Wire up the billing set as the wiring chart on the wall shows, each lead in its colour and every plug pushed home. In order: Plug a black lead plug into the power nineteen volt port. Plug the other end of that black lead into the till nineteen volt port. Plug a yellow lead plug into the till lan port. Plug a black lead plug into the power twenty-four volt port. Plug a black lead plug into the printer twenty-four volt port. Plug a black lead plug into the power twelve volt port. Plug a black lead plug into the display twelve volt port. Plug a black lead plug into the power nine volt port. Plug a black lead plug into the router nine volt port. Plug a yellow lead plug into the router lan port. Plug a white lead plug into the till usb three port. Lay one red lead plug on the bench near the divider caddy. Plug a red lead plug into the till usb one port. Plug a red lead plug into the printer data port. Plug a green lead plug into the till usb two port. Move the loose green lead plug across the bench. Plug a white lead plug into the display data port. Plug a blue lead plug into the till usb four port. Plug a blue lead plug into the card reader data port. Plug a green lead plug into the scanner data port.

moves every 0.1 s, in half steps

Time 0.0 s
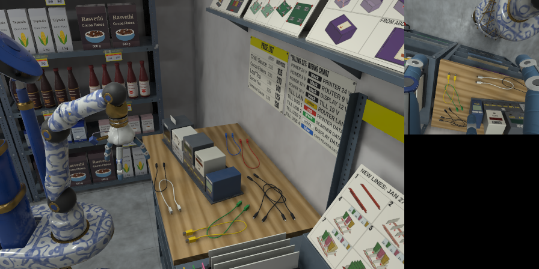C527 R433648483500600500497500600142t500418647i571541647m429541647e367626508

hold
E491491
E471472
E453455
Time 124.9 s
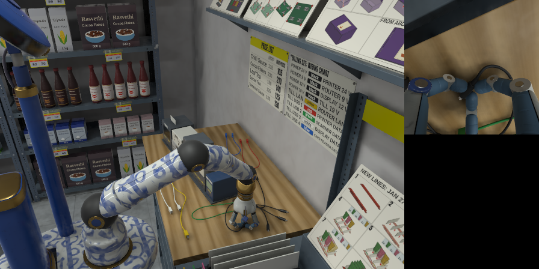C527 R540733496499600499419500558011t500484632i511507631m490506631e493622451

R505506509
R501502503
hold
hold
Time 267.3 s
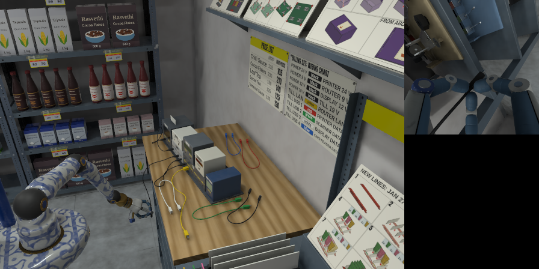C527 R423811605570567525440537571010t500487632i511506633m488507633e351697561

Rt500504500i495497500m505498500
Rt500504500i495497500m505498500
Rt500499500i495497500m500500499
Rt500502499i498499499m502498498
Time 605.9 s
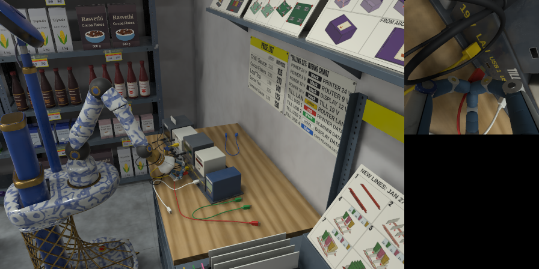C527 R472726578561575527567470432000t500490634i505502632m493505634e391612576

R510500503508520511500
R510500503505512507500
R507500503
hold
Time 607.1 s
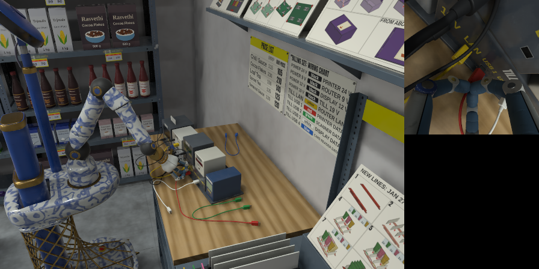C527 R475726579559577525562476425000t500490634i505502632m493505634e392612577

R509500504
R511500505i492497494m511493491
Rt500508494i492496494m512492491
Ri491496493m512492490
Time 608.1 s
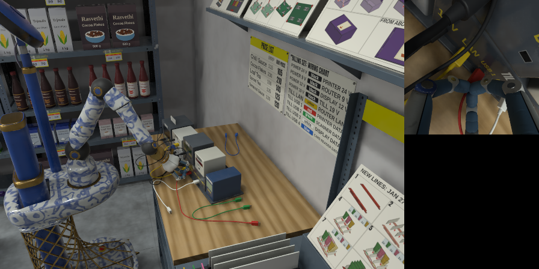C527 R476726579559577525562476425000t500489634i505502632m492505634e393613577

R513500506
R513500506
R513500506
R513500506
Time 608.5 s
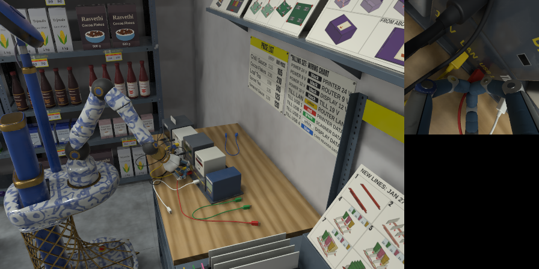C527 R477727580559577525562476425000t500489634i505501631m492505634e393613577

hold
hold
hold
R504500502t500509494i492496494m512493490
R500500500t500503496i499501497m504497494
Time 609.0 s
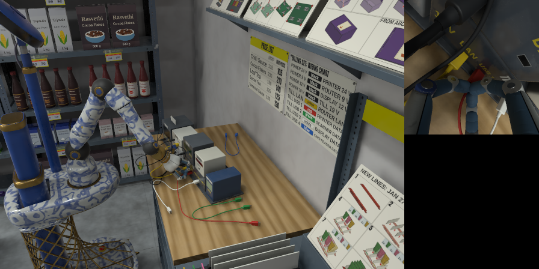C527 R477726580559577525562476425000t500489634i505502631m492505634e393613577

R498500499t500495498i507505500m496502497
R496498498t500493499i510507501m492504498
R496498498t500492500m491504499
Rt500496501m494503501
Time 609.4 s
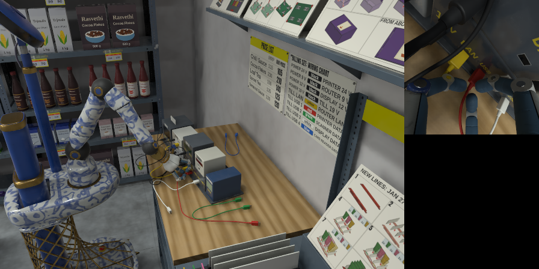C527 R477726580560576525562476425018t500482632i514508632m485509632e393613577

R498494499t500499500m498501501
R495488497499500502500
R493478497494500504500
R490466497489500504500
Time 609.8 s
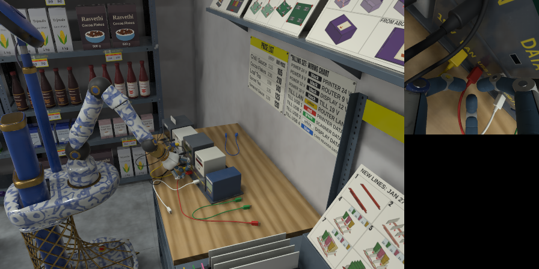C527 R476723579558578522562475426020t500482632i515509632m484509633e390611577

R481456493487500505500
R476456491487500505500
R486472493491500505500
R496492498
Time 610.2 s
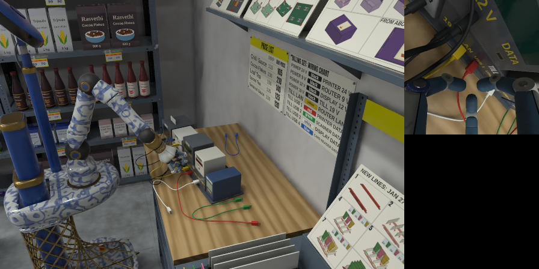C527 R472715577557581516563471428019t500482632i515509632m484509633e380607577

hold
hold
hold
R469478485
R439464471
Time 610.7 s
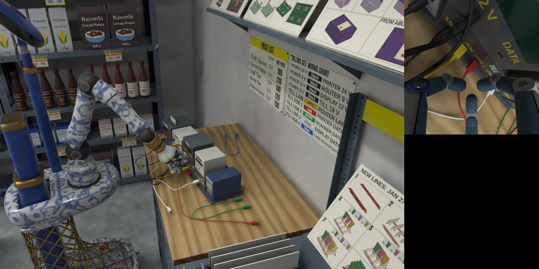C527 R470714576556581516563471428019t500482632i515509632m484509633e377606577

R426490465
R434528466500500500500
R461528479
R486512491
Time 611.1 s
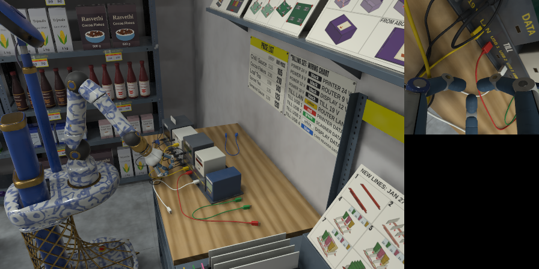C527 R457715570557581516563471428019t500482632i515509632m484509633e369604574

hold
hold
hold
R499496502
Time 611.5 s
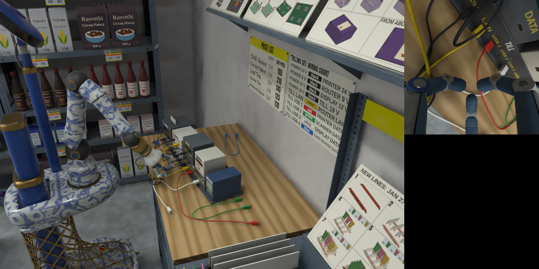C527 R457715570556581516563471428019t500482632i515509632m484509633e369604574

R500486500e499486502
R500470500e502470501
R500456500e497458501
R500446500e489456499
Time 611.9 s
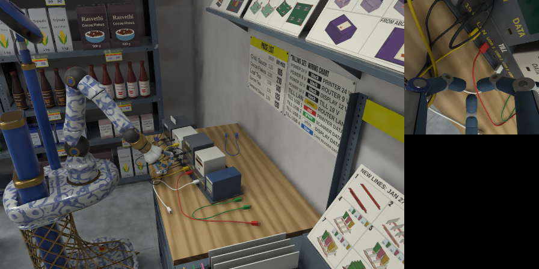C527 R456709570556581516563471428019t500482632i515509632m484509633e368598574

R500452500e494458499
R500460500e500460500
R500462500e502460501
R500458500e500458500
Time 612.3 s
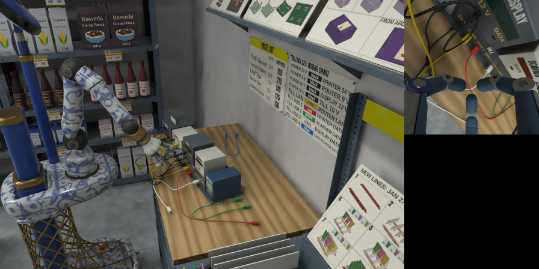C527 R457700570556581516563471428019t500482632i515509632m484509633e367589574

R500460500e502460501
R500470500e509462500
R500484500e513474502
Re506492501
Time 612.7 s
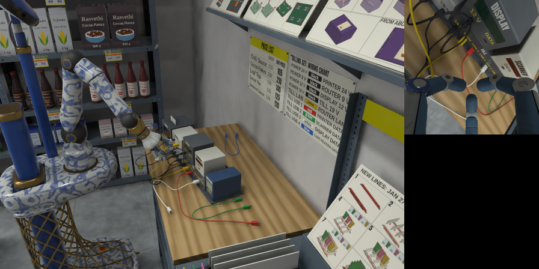C527 R456693570556581516563471428019t500482632i515509632m484509633e369581574

R500500500
hold
hold
hold
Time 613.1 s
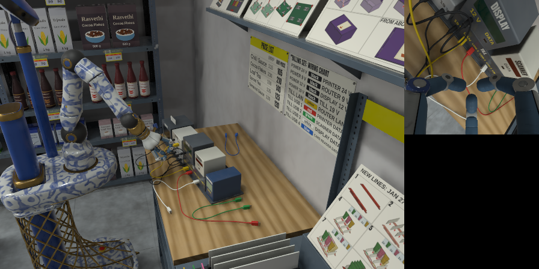C527 R456693570556581516563471428019t500482632i515509632m484509633e369581574

B501496500
B503489500
B505480500
B506470500
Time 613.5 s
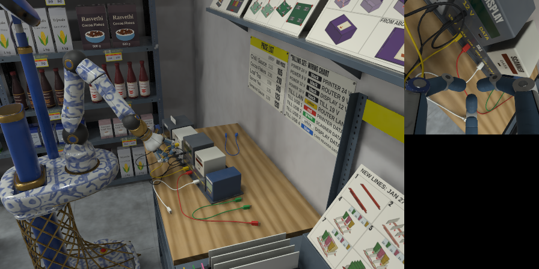C527 R461693565556581516563471428019t500482632i515509632m484509633e372581571

B508462500
B510455500
B512449500
B513444500
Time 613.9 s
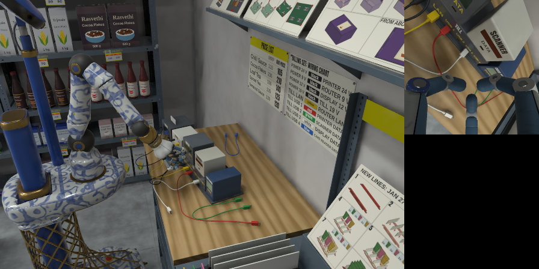C527 R474693548556581516563471428019t500482632i515509632m484509633e384581555

B513441500
B514438500
B514439500
B514438501
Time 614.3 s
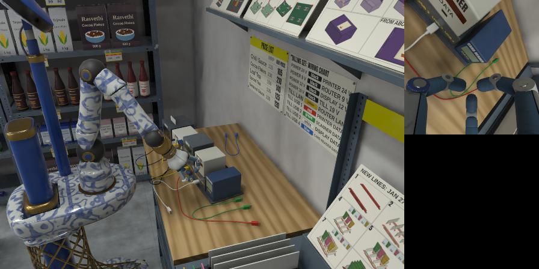C527 R489693529556581516563471428019t500482632i515509632m484509633e401581533

B513442500
B512446500
B511452500
B509458500
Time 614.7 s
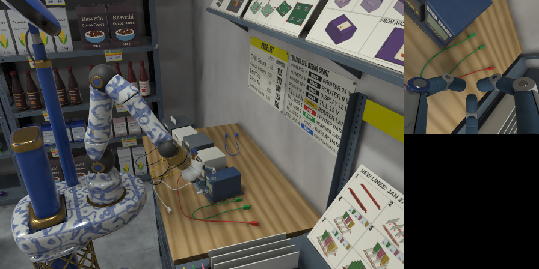C527 R505693507556581517563471428019t500482632i515509632m484509633e416581514

B507466500
B506474500
B504483500
hold
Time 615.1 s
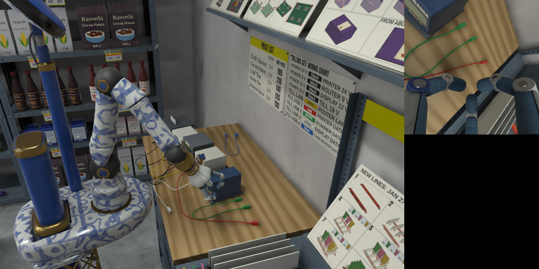C527 R511693499556581517563471428019t500482632i515509632m484509633e424581504

hold
hold
hold
hold
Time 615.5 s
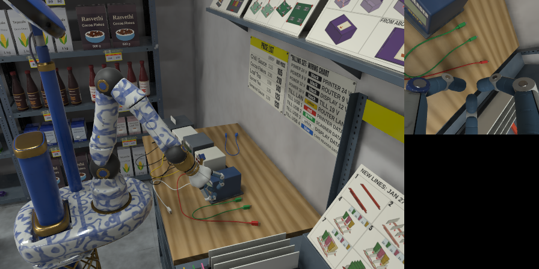C527 R511693499556581516563471428019t500482632i515509632m484509633e424581504

hold
R515512501491492509500t500498500i502501500m498501500
R534524499483482516500t500497500i504502500m497502500
R543528498478480518500i503502500
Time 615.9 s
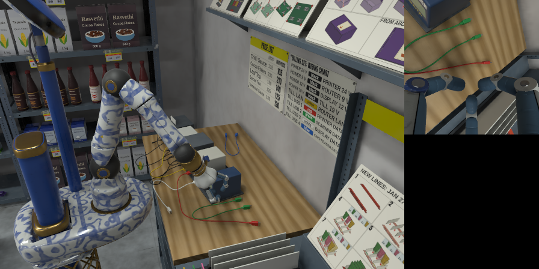C527 R515696499550585515569471434023t500481632i516510632m483510633e430583505

R541526498476482517500
R540526499476482517500t500499500
R540528499476482517500
R541528498473484516500
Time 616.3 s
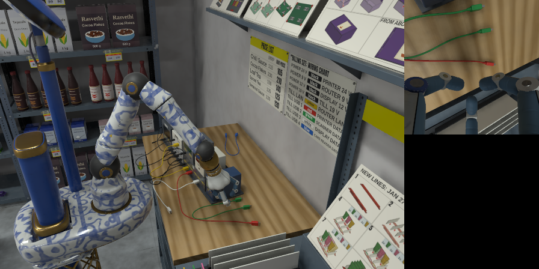C527 R523702499536593506582471450026t500479632i518511632m481511633e443588513

R543526498473484514500
R542528500473484514500
R542530500472486513500
R544530501472486513500
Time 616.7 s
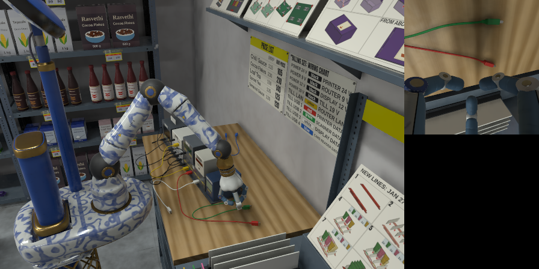C527 R534709498525596488591473469027t500479632i518511632m481511633e455598525

R543530503470486512500
R542532500469486509500
R542532500470488508500
R540530499472490507500
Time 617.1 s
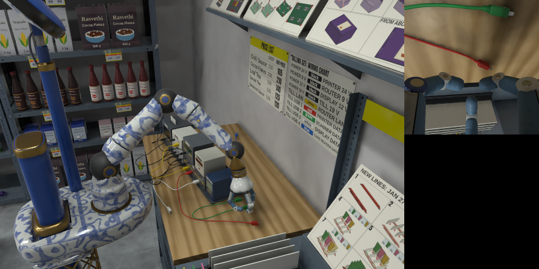C527 R543716497519593469595475484027t500479632i518511632m481511633e465612537

R538526500475490506500
R529520500479492503500
R520516501484494501500
R511508501491498500500
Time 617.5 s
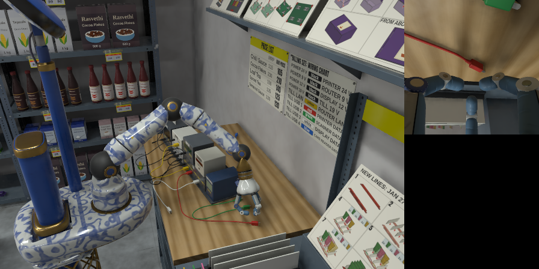C527 R549720497518588457597477492027t500479632i518511632m481511633e470623543

hold
R500500500
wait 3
R501500498
hold
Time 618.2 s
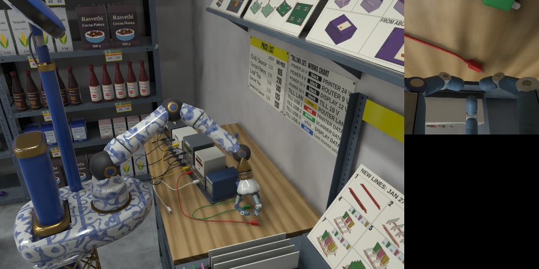C527 R549720497518588456597476492027t500479632i518511632m481511633e470624544

R501498498
hold
hold
hold
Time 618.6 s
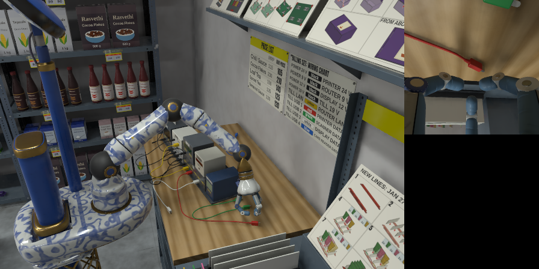C527 R549720496518588456597476492027t500479632i518511632m481511633e470624544

R501500498504514506500
R499500497510528511500
R502500496512532512500
R502500496512532512500
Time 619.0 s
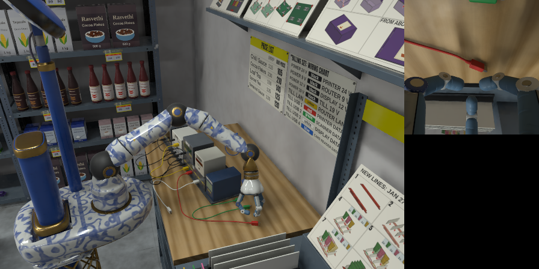C527 R549720496505591459595483475027t500479632i518511632m481511633e475628540

R500500496513532511500
R501498494513532511500
R501498494514532509500
R501500494514532507500
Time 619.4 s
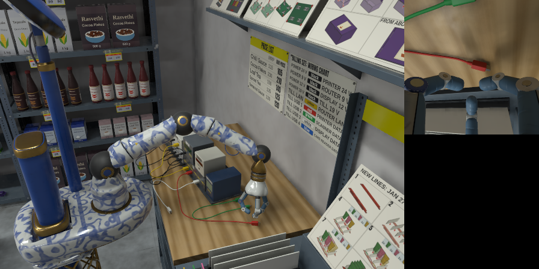C527 R549720495488595470585495448027t500479632i518511632m481511633e481633532

R501500494516532508500
R501498494516532508500
R501500494515532505500
R500500496516532503500
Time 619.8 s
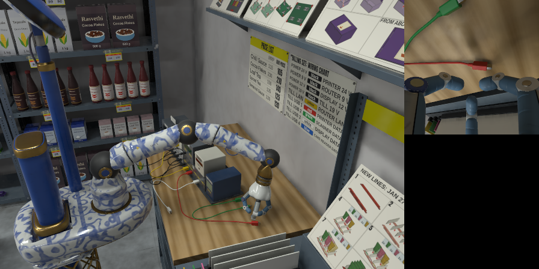C527 R549720495478597486570505429027t500479632i518511632m481511633e485638522

R499500493516532503500
R499500493516532503500
R501500494517532501500
R499500493516534499500
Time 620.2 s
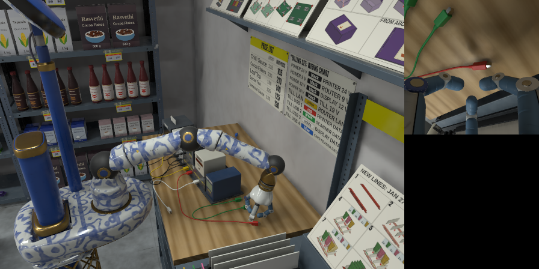C527 R549720494475597501553515416027t500479632i518511632m481511633e487641513

R498500495516534499500
R498498495516532499500e501498480
R499498493514532498500
R498500495515532496500
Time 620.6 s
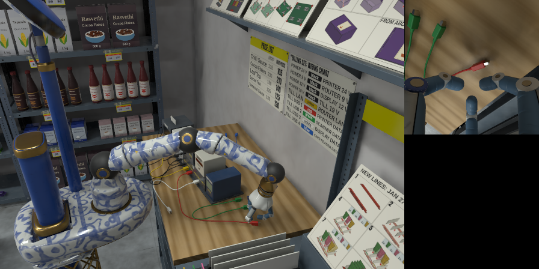C527 R548720493480596520528525407027t500479632i518511632m481511633e487640509

R498500495515532496500
R498500495515532496500
R498498495514534493500
R496498494514534493500
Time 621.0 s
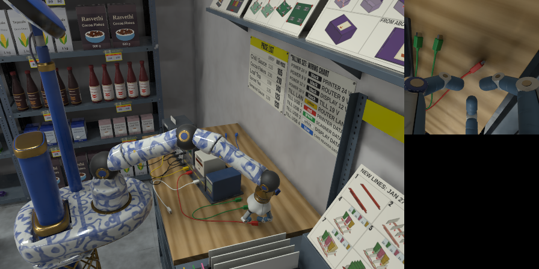C527 R548720492491593535505535407027t500479632i518511632m481511633e486635505

R497500496512532493500
R497500496512532493500
R497498496512530493500
R497498496510528494500
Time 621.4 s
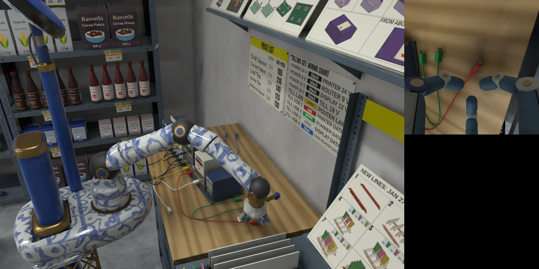C527 R548720492505590544485544411027t500479632i518511632m481511633e483628503

R497500496507522495500
R498500499504516495500
R498500499
hold
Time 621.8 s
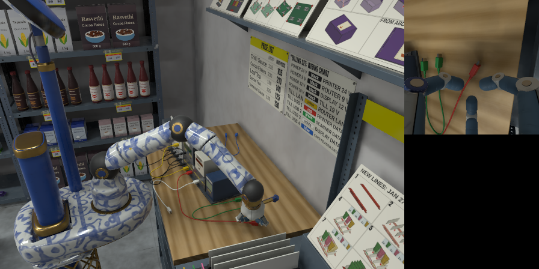C527 R548720492512588545478547414027t500479632i518511632m481511633e481625503

R500500500500500500500
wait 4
R502500501
hold
hold
hold
R499498502 B500499500
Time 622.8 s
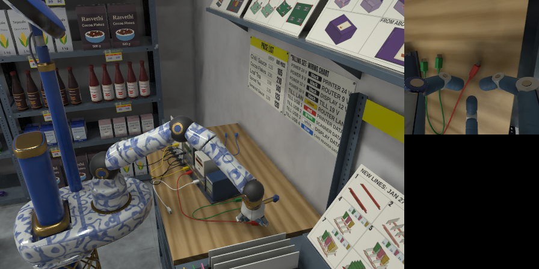C527 R548720492512588545478547415027t500479632i518511632m481511633e481625503

R500498504 B499498500
R501500507 B498497500
R501500512 B497496500
R501500516 B496494500
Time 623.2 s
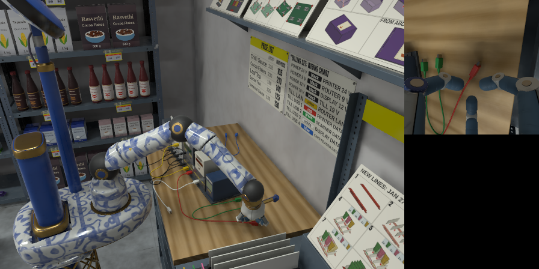C527 R548720492512588545478547415027t500479632i518511632m481511633e481625503

R502500519 B495492500
R504500520 B494491500
R504500524 B493490500
R503498526 B492489500
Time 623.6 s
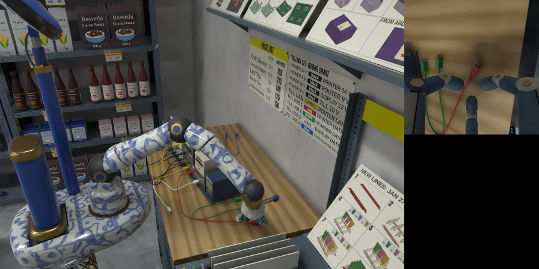C527 R548720492512588545478547414027t500479632i518511632m481511633e480624500

R502498528 B492488500
R503500530 B492488499
R505500531 B491487499
R505498531 B491487500
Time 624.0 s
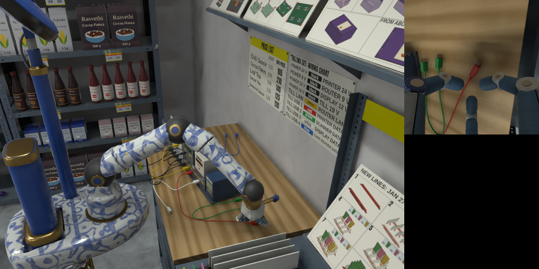C527 R548720492512588545477547415027t500479632i518511632m481511633e479623497

R505498531 B491487500
R506500534 B491487500
R503500530 B492487500
R505500527 B492488500
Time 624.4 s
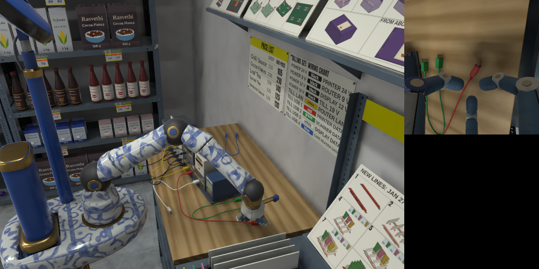C527 R548720492512588545477547415027t500479632i518511632m481511633e477623494

R505500527 B492489500
R501498525 B493490500
R503498521 B494490500
R505500518 B494492500
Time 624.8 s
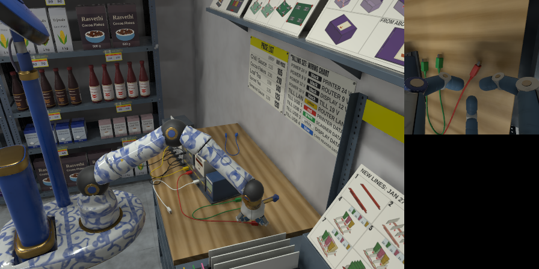C527 R548720492512588545477547415027t500479632i518511632m481511633e476623491

R502500514 B495494500
R500498513 B497495500
R502500510 B498496500
Re500502509
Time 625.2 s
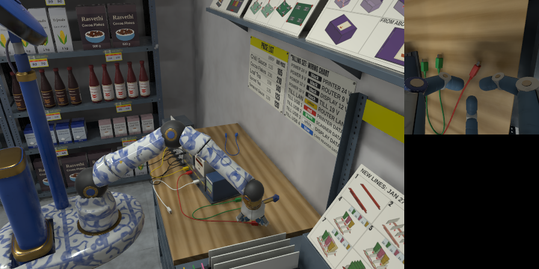C527 R548720492512588545477547415027t500479632i518511632m481511633e475623489

hold
hold
hold
hold
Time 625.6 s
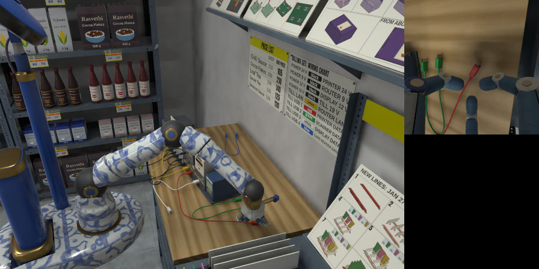C527 R548720492512588545477547415027t500479632i518511632m481511633e475623490

hold
hold
hold
R500498500e497504501
Re496508500
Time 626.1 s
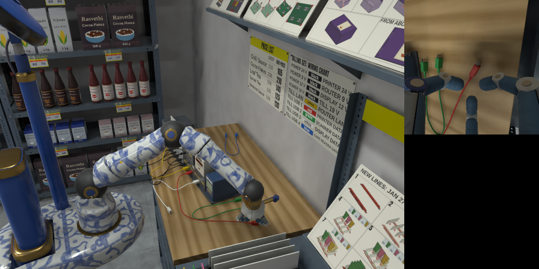C527 R548720492512588545477547415027t500479632i518511632m481511633e475624490

Re493510501
Re493512501
Re491514500
R500498500e489518499
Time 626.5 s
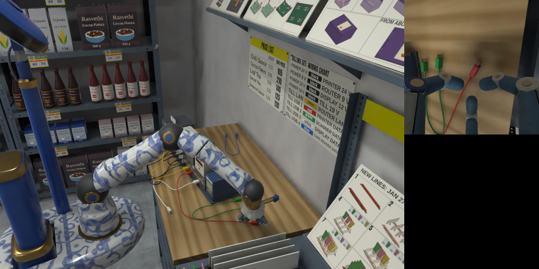C527 R548720492512588545477547415027t500479632i518511632m481511633e474626490

Re488520501
Re488522501
R500498500e489522499
Re489524499
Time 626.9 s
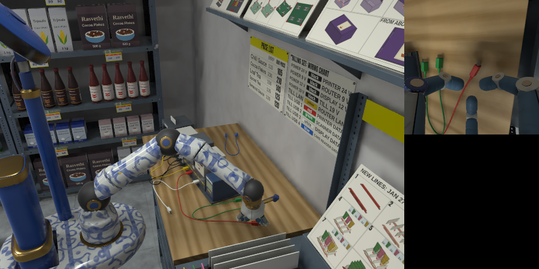C527 R548720492512588545477547415027t500479632i518511632m481511633e471631490

Re489524499
Re489524499
Re489526499
R500500500e489528499
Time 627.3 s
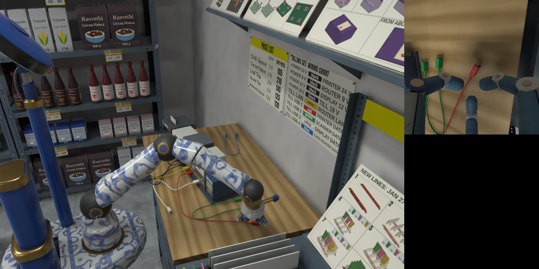C527 R548720492512588545477547415027t500479632i518511632m481511633e469636490

Re490526498
Re492522498
R500500500e494518499
Re496514498
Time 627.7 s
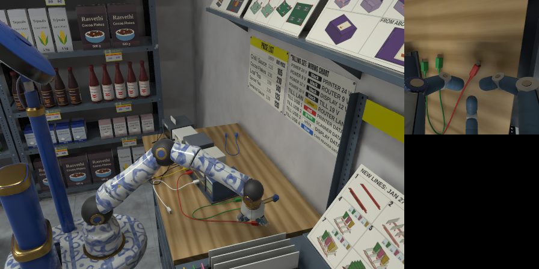C527 R548720492512588545477547415027t500479632i518511632m481511633e467641490

hold
R498502499
hold
hold
hold
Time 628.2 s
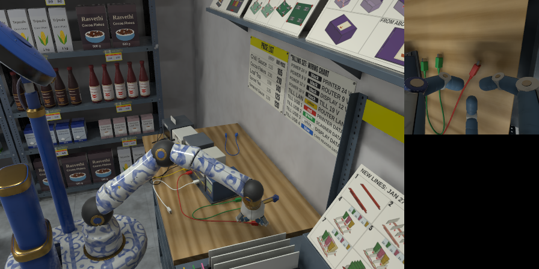C527 R548720492512588545477547415027t500479632i518511632m481511633e467642490

R504502502500496500500
R508504502500492500500
R509506500500490500500
R507504499500492500500
